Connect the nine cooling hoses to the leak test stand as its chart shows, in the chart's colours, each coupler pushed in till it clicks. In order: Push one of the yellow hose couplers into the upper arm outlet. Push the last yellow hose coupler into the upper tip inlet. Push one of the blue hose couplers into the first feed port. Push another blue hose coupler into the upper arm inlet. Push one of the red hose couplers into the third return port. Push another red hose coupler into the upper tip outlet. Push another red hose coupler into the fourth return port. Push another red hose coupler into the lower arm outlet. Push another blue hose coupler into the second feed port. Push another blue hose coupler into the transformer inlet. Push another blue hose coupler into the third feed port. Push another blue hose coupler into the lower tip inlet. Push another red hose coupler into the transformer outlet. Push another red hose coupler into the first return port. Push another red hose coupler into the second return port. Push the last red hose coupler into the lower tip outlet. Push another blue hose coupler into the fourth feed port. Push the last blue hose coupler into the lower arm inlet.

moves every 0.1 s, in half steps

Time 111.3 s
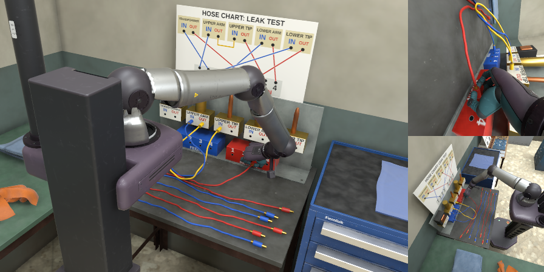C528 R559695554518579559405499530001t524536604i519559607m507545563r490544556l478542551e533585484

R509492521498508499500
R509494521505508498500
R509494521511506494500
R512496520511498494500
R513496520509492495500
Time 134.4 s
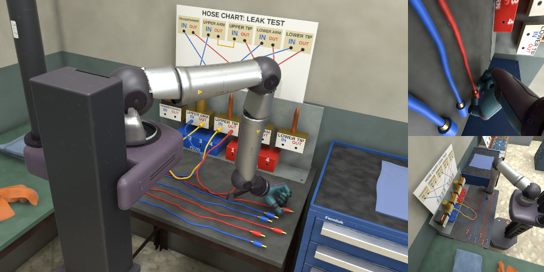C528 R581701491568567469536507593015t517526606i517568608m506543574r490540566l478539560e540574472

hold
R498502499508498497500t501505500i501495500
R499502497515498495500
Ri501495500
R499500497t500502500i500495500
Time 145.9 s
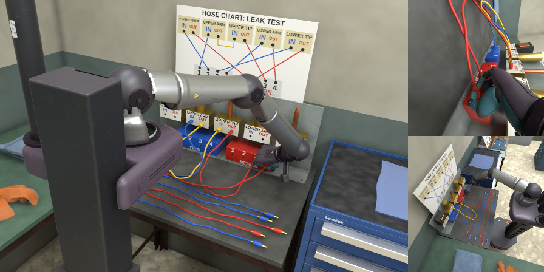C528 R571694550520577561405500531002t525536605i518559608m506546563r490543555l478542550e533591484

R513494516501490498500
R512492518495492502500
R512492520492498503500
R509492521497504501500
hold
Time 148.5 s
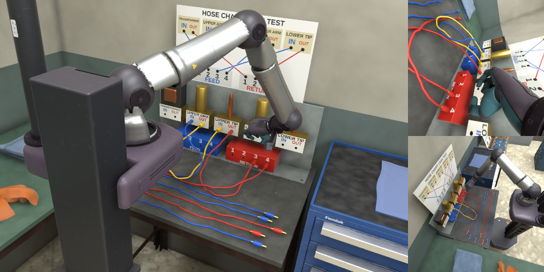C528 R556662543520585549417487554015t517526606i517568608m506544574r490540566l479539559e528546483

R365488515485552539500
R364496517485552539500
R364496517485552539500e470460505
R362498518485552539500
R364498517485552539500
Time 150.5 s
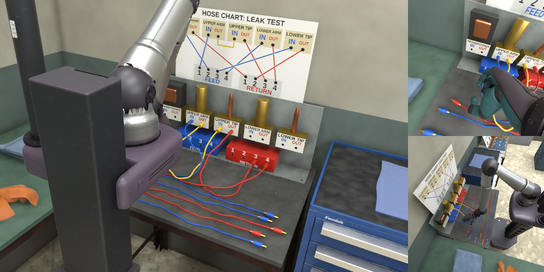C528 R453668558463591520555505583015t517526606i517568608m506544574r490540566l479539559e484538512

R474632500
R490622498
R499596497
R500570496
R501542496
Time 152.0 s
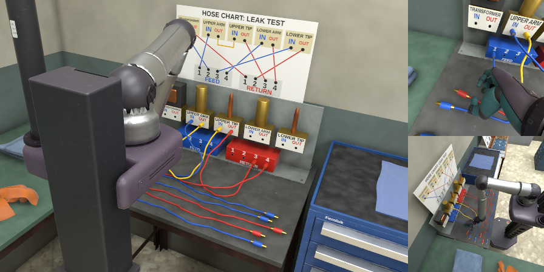C528 R449692559461590520559508580015t517526606i517568608m506544574r490540566l479539559e484562520

hold
hold
hold
R490508505500504500500
R479520511500508500500
R466534517499512502500
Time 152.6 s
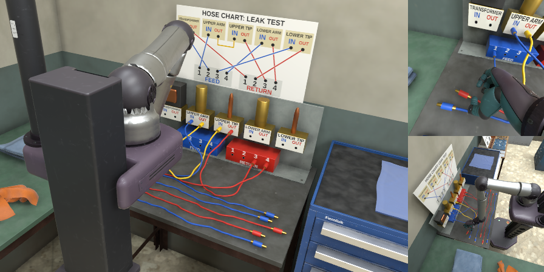C528 R448694560461590521561508579015t517526606i517568608m506544574r490540566l479539559e482563521

R460544519499514502500
R467548517499512502500
R478542513500510500500
R492530510501512498500
R502516507503514497500
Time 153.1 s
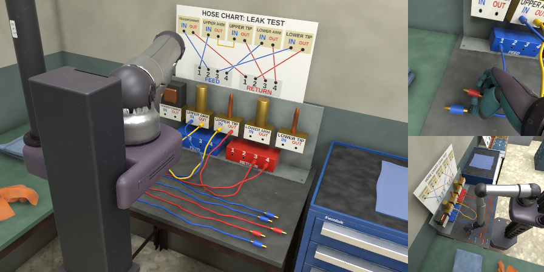C528 R443702563463590524567508574015t517526606i517568608m506544574r490540566l479539559e476572523

R505506504503512497500
hold
hold
hold
hold
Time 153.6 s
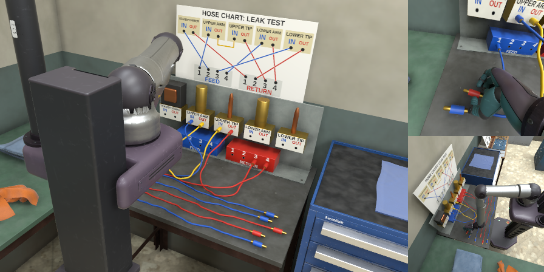C528 R444703564465590526570507571015t517526606i517568608m506544574r490540566l479539559e474573523

R501500498506500496500t501505500i501495500
R501502498510500491500t500505500
R501502498510500491500i500495500
Rt500503500i500495500
Ri501495500
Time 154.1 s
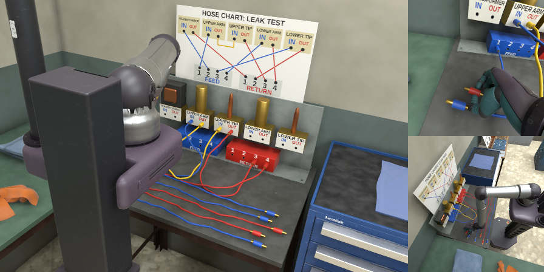C528 R444703564468590530570501571007t518530607i518561608m506544574r490540566l479539559e472575524

Rt500503500i501495500
Rt500504500i501495500
Rt499503498i500496498
Rt501512494i502489494m500500498r500500498l500501498
Rt501519490i503483489m500500497r500500497l500500497
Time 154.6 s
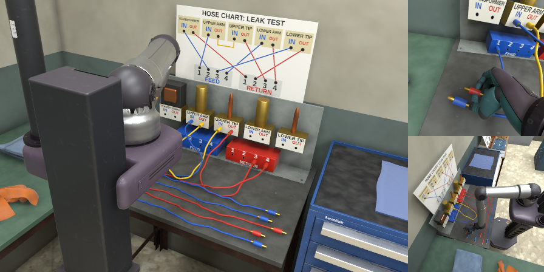C528 R444703564468590530570501571003t518532606i519557608m506544573r490540565l479539558e472575524

Rt502520489i504482488m500500497
Rm500500497r500500497l501500497
Rm500500497r500500497
Rm500500497l501501498
Ri504481488m500500497r500500497l500500498
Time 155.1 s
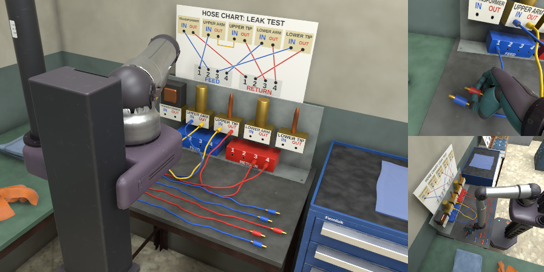C528 R444703564468590530570501571003t518533606i518558608m506544568r490540561l479540555e472575524

hold
Rt501519489m500500497r500501497l500500498
R501498498
R501480496501502498500m500500497l500501498
R501454496m500501498r499501498
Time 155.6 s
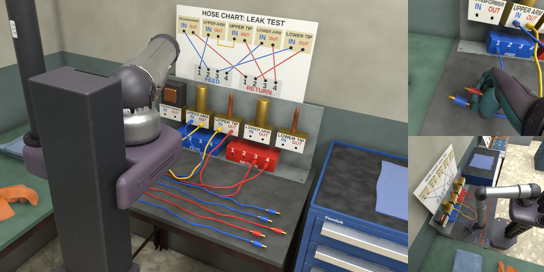C528 R444702564469590530571500571003t518533606i519558608m506544564r490541558l479540552e472574524

R501416498502506501500
R501382498501506503500
R501360498499508502500t502520488r500502499l500501500
R501350496499508502500
R516352493499514502500
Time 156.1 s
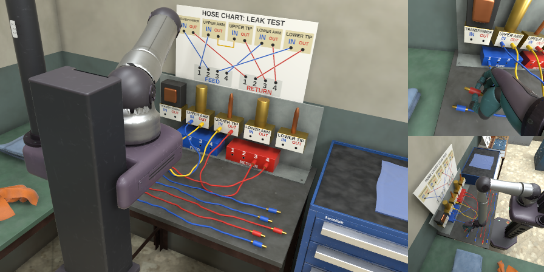C528 R444679564470590532574501567003t518533606i519558608m506545563r490543556l478541551e473555521

R536360491499518502500
R572390486499528504500
R607426480498536506500
R634462476498542506500
R648482474498544506500
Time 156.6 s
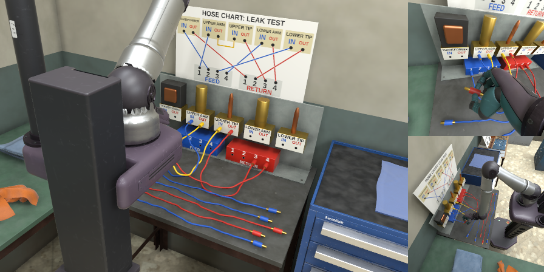C528 R461662562474589537586504551003t518533606i519558608m506545563r490543556l478541551e479535512

R650492473498544506500
R650496473498544506500
R653498472496544505500
R653498472496544505500e564490467
R652498474497544507500e563492467
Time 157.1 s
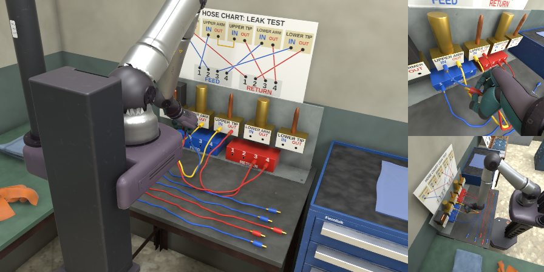C528 R490661557483589542597508523003t518533606i519558608m506545563r490543556l478541551e491531506

R653498472497546507500e558494467
R652498474498546506500
R652498474498546506500
R652498474498544506500
R652498474498544506500
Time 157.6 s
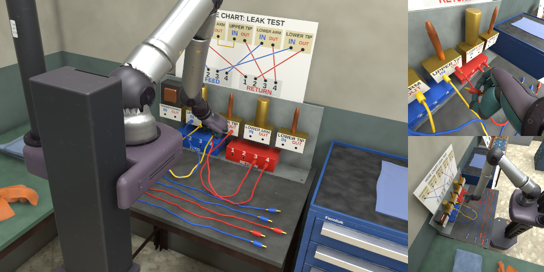C528 R520661552492589544599513493003t518533606i519558608m506545563r490543556l478541551e501530500

R652498474498544506500
R652498474498546506500
R651504478498544506500
R647510483498542506500
R630528498498536506500
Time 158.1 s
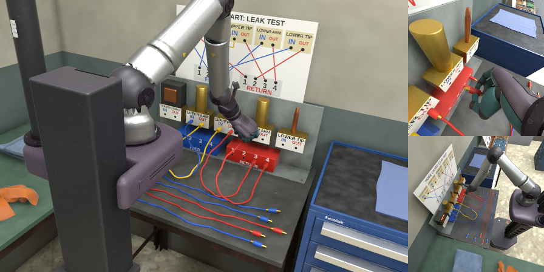C528 R549662548501590544592516465003t518533606i519558608m506545563r490543556l478541551e508533496

R610548511499528504500
R576556519499518502500
R548552521
R525540518500506500500
R512528513
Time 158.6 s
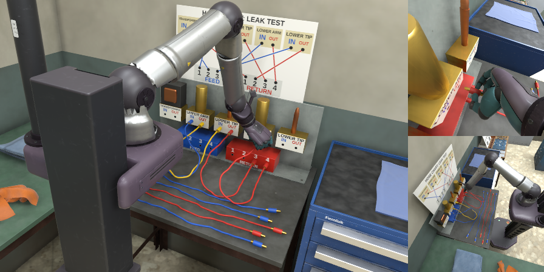C528 R562672552504590543588517455003t518533606i519558608m506545563r490543556l478541551e515545498

R505516509
hold
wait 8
R499500497
hold
hold
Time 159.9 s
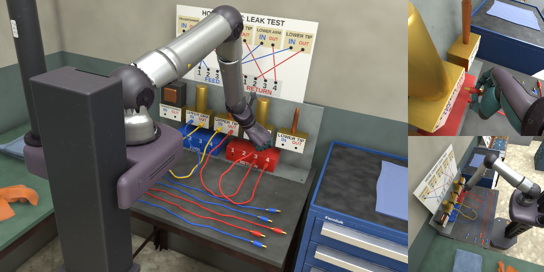C528 R563673553504590543587517455003t518533606i519558608m506545563r490543556l478541551e516548499

R499494504497502501500
R501492509
R502492512497504501500
R503494510
R503496508
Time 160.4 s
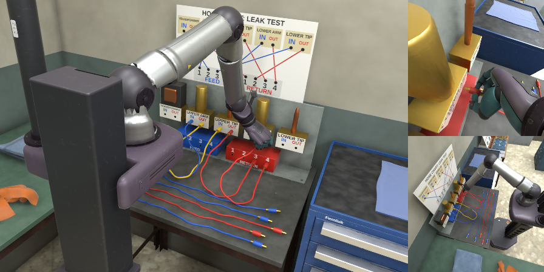C528 R563673554505591542587517453003t518533606i519558608m506545563r490543556l478541551e516549499

R504498506500500500500
R504498506
R503498508
R503498508
R503498508
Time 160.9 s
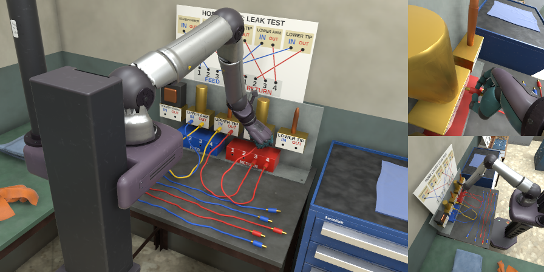C528 R564673556505591542586517453003t518533606i519558608m506545563r490543556l478541551e516550499

hold
hold
hold
hold
R502498505503500499500t503524484i505477483
R506498513505502498500t503525483i505476482
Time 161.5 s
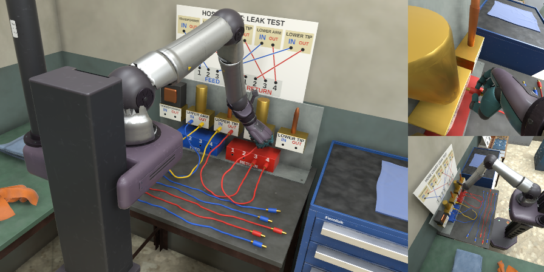C528 R564673556505591542586517453003t517534606i518558608m506545563r490543556l478541551e517550499

R506498517509504495500i506476482
R507496520511506494500
R506496517511506494500
R506496517510506495500
R505496519508506497500
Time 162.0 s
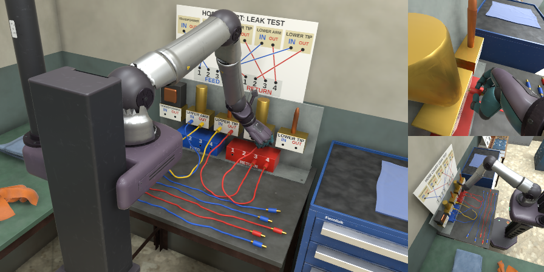C528 R565673558509588546585517451002t516534606i518558609m506545563r490543556l478541551e515551501

R505494519503504499500
R506494517497502503500
R505494515492500503500
R504494512491500505500
R505494515491498505500
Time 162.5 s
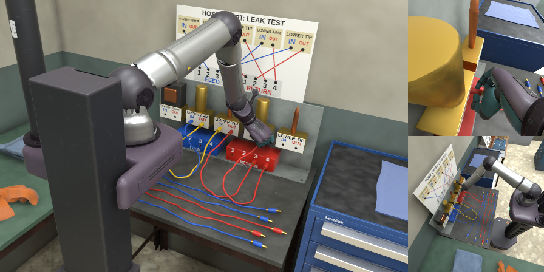C528 R565672559509589545584517449002t515534606i518558609m506545563r490543556l478541551e516552500

R506496517491498505500
R506496517491498505500
R506496517494498504500
hold
hold
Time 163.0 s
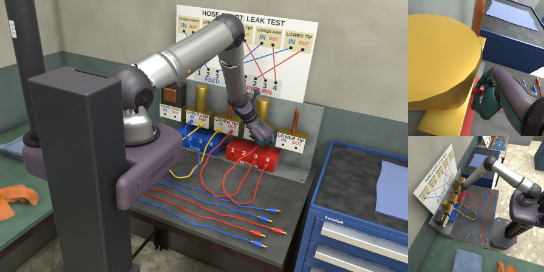C528 R565672559506592540584517448002t514535606i518558609m506545563r490543556l478541551e518554499

hold
hold
R499498502t505519489i504480487
R499496502502496501500t502507497i502492497
R498496499500494500500t500499500i500501500
R495496496500494500500t499496501i499503500
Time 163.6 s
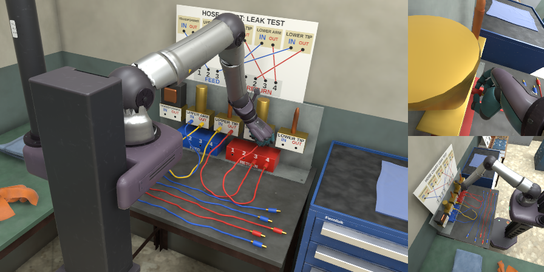C528 R565672559506591540584517449003t514534606i519558609m506545563r490543556l478541551e518553499

R495498496500494500500t500495501i499504500
R493494491t501490500i498509499m500499505r500498503l500500503
R488480480500494500500t503494500i499509498m500498507r500496505l500499503
R479460470501492498500t503497499i500506498m500498508r500499505l501497504
R450442459501484498500i500500499m500500506r500499503l501498505
